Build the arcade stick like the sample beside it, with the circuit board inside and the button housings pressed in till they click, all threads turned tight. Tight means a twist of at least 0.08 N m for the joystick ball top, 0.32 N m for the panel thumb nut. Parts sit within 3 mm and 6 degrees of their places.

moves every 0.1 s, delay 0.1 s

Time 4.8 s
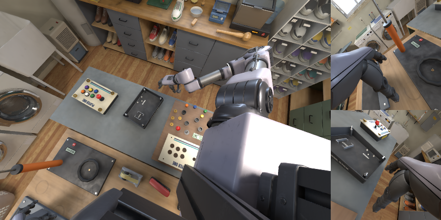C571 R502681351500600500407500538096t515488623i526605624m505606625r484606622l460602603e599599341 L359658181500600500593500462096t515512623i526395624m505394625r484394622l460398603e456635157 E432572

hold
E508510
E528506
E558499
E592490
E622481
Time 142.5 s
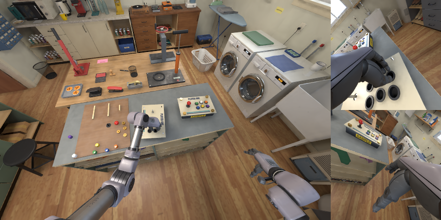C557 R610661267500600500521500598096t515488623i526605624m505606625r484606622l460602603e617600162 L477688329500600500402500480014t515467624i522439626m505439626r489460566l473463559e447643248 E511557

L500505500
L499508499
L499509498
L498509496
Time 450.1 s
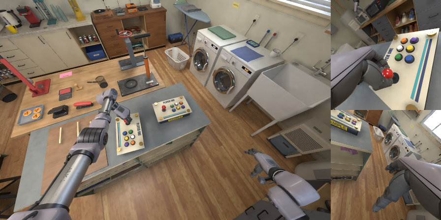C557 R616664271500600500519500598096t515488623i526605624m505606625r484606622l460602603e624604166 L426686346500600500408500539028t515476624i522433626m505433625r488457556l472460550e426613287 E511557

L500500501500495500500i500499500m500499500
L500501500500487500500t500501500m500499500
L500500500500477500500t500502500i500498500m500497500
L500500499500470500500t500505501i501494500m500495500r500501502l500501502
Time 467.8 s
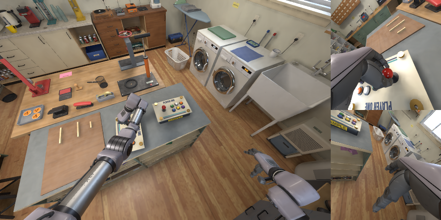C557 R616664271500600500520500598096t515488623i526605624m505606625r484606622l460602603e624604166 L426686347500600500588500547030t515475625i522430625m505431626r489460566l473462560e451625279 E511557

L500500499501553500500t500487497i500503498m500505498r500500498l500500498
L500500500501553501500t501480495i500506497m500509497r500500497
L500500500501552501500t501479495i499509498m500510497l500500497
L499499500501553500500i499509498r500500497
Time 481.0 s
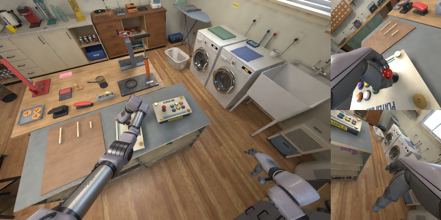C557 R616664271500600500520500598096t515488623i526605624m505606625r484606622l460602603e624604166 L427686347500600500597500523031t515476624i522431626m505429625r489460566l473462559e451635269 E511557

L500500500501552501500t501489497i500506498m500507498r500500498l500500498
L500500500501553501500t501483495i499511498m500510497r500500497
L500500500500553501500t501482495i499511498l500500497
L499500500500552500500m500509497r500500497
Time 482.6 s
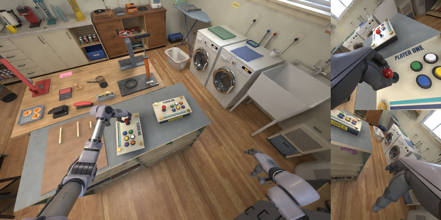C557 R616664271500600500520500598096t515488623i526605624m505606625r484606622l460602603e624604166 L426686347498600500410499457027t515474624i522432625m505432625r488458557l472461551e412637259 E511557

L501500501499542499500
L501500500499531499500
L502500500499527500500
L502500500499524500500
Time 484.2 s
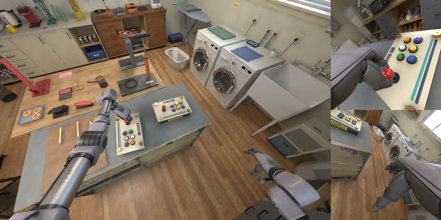C557 R616664271500600500519500598096t515488623i526605624m505606625r484606622l460602603e624604166 L427685347499600500403499523031t515477624i522430626m505431625r488457556l472460551e421623278 E511557

L500501499500459499500t500504500i500495500m500496500
L500500500500450499500t500504500i500496500
L501500498501446499500t500502500m500498500r500501503l500501502
L500500499501443499500m500499500r500502506l500501504
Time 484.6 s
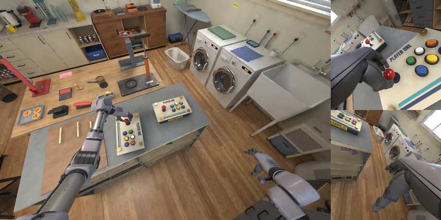C557 R616664271500600500519500598096t515488623i526605624m505606625r484606622l460602603e624604166 L427686347499600499404499471038t515480624i523426626m505428625r488457556l472460551e413634264 E511557

L501500500501444499500m500499500r500503507l500501505
L501500500501443500500r500501506l500501505
L500500500501442500500r500500504l500501504
L500500500501443500500l500501504
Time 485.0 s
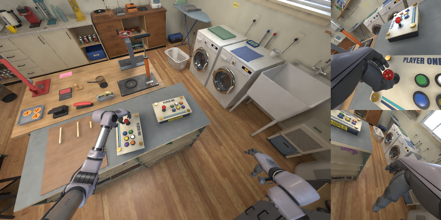C557 R616664271500600500520500598096t515488623i526605624m505606625r484606622l460602603e624604166 L427685347500600499456499410039t515481624i523426626m505427625r489460563l473461556e415645246 E511557

L500500501501444501500r500500502
L500501500500443501500
L500501501500443501500
L500501501500444501500
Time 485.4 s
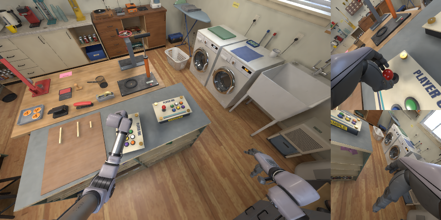C557 R616664271500600500520500598096t515488623i526605624m505606625r484606622l460602603e624604166 L427686347501600500545499411039t515481624i523426626m505426625r489460566l473462560e437649245 E511557

L501501501500459502500
L501500500500481502500
hold
hold
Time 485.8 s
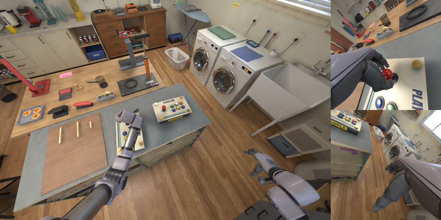C557 R616664271500600500520500598096t515488623i526605624m505606625r484606622l460602603e624604166 L427686347500600501581500441039t515481624i523426626m505426625r489460566l473462560e444647250 E511557

hold
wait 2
L500501500
hold
hold
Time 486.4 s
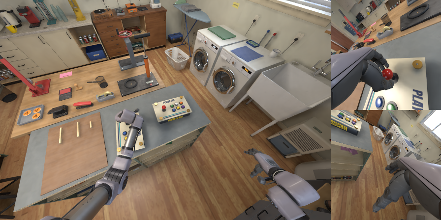C557 R616664271500600500520500598096t515488623i526605624m505606625r484606622l460602603e624604166 L427686347500600500581501441039t515481624i523426626m505426625r489460566l473462560e445647250 E511557

L500500500500502500500i500502499
L500500500499504500500t500496500i499505499m500504500
L500500500499504500500t500495500i499505500m500505500
L500500500500506500500
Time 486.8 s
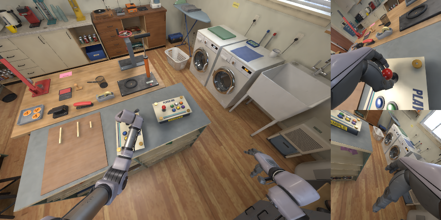C557 R616664271500600500520500598096t515488623i526605624m505606625r484606622l460602603e624604166 L427686347500600500579500439037t515480624i523428625m505427625r489460566l473462560e444647250 E511557

L500500500500514500500t500496500i500504500m500505500
L500500499500523500500t500497500i500505500m500499500
L499500500500527500500t499501500i499505500m500499500
L500500500500528499500t500495499i500502499m500504499
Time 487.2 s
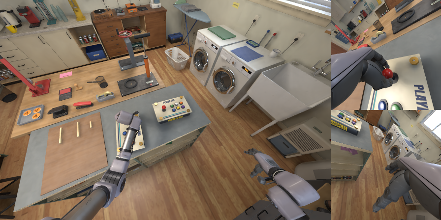C557 R616664271500600500519500598096t515488623i526605624m505606625r484606622l460602603e624604166 L427686347499600500566500425029t516476624i522432625m505431626r489460566l473462560e441648247 E511557

L500500500500525499500t501482495i499508497m500510497r500500497l500500498
L500500499501521500500t503471491i499512496m500515495
L500500500501519500500t503470489i499514496m500514495r500500497l500500497
L499500500500518500500t502470489i499515495m500515494r500500497
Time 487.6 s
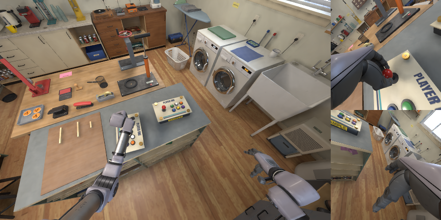C557 R616664271500600500519500598096t515488623i526605624m505606625r484606622l460602603e624604166 L427686347500600500534500406026t516474624i522434625m505432625r489460564l473462558e434650243 E511557

L500500500500518500500r500500497l500500498
L500500500500518500500r500500497l500500498
L500500500500519499500t503471489i499515496r500500497l500500498
L499500500500518499500
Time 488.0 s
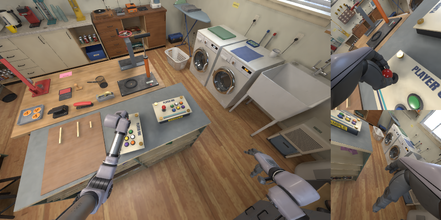C557 R616664271500600500519500598096t515488623i526605624m505606625r484606622l460602603e624604166 L427686347499600500508500400025t515473624i522434625m505432625r489460560l473462556e427649242 E511557

L499500500500518500500m500516494r500499497l500499498
L500500500500518500500
L499500501500519500500
L500500501500519500500i499515495r500499499l500499498
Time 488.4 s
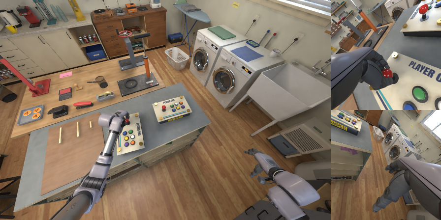C557 R616664271500600500519500598096t515488623i526605624m505606625r484606622l460602603e624604166 L427686347500600500481500402025t516473624i522434625m505433625r488459557l473461553e420648243 E511557

L500500500500518500500
L500500500500518499500
L500500501500519499500
L500500501500519500500
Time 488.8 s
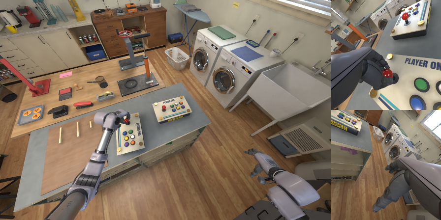C557 R616664271500600500520500598096t515488623i526605624m505606625r484606622l460602603e624604166 L427686347500600500456500410025t517473624i522434625m505433625r488458556l472461551e415645245 E511557

L500500501500518500500
L500500501500518500500t499470489m500514494r500499499l500499499
L500500500500514500500
L501500500500509500500
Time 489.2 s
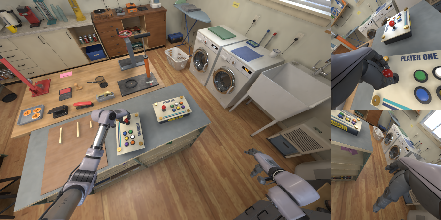C557 R616664271500600500520500598096t515488623i526605624m505606625r484606622l460602603e624604166 L427686347500600500434500425025t519474624i522434625m505434625r488458556l472460551e411642250 E511557

L501500500500497500500
Lt495470489m500512495
hold
hold
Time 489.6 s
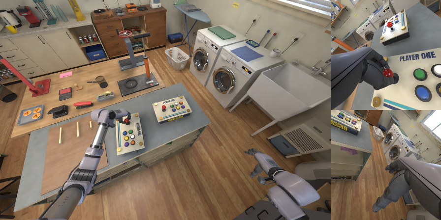C557 R616664271500600500520500598096t515488623i526605624m505606625r484606622l460602603e624604166 L427686347500600500433500426025t519474624i522434625m505434625r488457555l472460550e411642250 E511557

hold
Lt497482495i499509498m500508497
L500500501500500500500t499497500i500502500m500502500
Lt500501500i500499500m500499500
L500500500500501500500
Lt499500500i500499500m500499500
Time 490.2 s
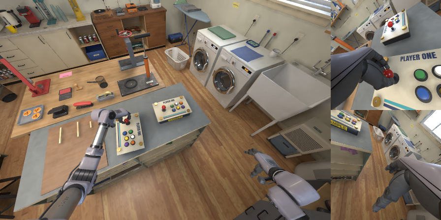C557 R616664271500600500520500598096t515488623i526605624m505606625r484606622l460602603e624604166 L427686347500600500433500425028t519476625i522433626m505433625r488457555l472460550e412642250 E511557

L500500500500500500500i500499500m500499500
Lt499503500i500496500m500496500
L500501500500501500500t498506499i501493500m500492500r500502504l500502504
Lt497506499m500494500r500501505l500501504
Lt496504500r500500507l500501504
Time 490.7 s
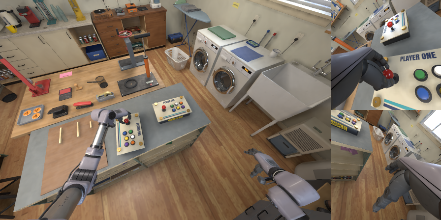C557 R616664271500600500520500598096t515488623i526605624m505606625r484606622l460602603e624604166 L427686347500600500433500426035t518479625i523429626m505429625r488458556l472460551e412642250 E511557

Lt498500500r500501506l500501505
Lr500501505
L500497500t500499500i500498500m500498500r500502503l500501504
L499487500t500504500i500495500m500495500r500501502
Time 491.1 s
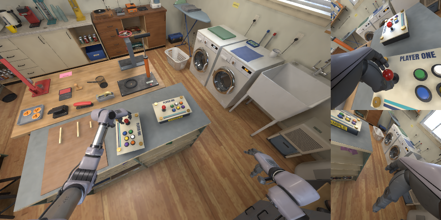C557 R616664271500600500520500598096t515488623i526605624m505606625r484606622l460602603e624604166 L427686347500600500433500426041t515482624i523425626m505426625r489459565l473462558e411641250 E511557

L498476500500499500500t500508500i501492500m500492500
L493464497500494500500t500508500i501492500m500492500
L488459494500489500500
L481459491500485500500
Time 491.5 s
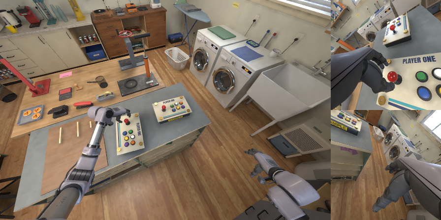C557 R616664271500600500519500598096t515488623i526605624m505606625r484606622l460602603e624604166 L426677346500600500435500424055t515488624i524418626m505418626r489460566l473462559e408640250 E511557

L480466491500483499500
L481476491500484499500
L486487493500488499500
L492494496500493500500
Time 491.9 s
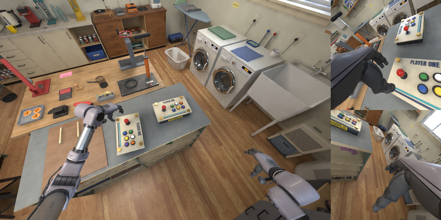C557 R616664271500600500519500598096t515488623i526605624m505606625r484606622l460602603e624604166 L418662343500600500454500411059t515490624i524416626m505416625r489460566l473462559e396636244 E511557

L497498499
hold
hold
hold
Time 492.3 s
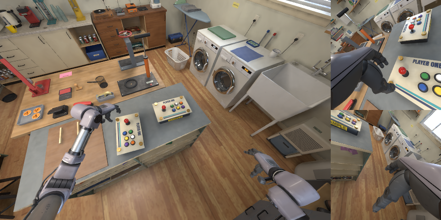C557 R616664271500600500520500598096t515488623i526605624m505606625r484606622l460602603e624604166 L416661342500600500460500409059t515490624i524416626m505416625r489460566l473462559e394635243 E511557

hold
hold
hold
hold
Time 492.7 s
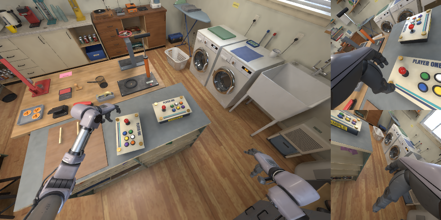C557 R616664271500600500520500598096t515488623i526605624m505606625r484606622l460602603e624604166 L416661342500600500459500409059t515490624i524416626m505416625r489460566l473462559e394635243 E511557

hold
hold
hold
hold
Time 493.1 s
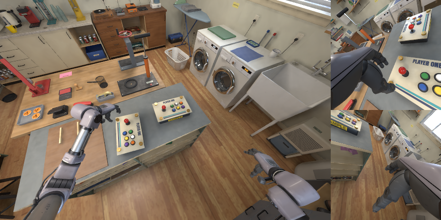C557 R616664271500600500520500598096t515488623i526605624m505606625r484606622l460602603e624604166 L416661342500600500459500409059t515490624i524416626m505416625r489460566l473462559e394635243 E511557

done
